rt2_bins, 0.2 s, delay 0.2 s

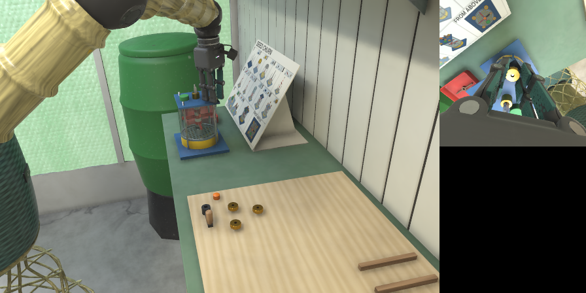R 742 80 190, 1 1 -100, -84 -55 -1, 22. Base. Camera 445 -900 555, 26 84 -47, 94 -33 -6

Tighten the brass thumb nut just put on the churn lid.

0 128 128 128 129 127 118 181 128 128 128
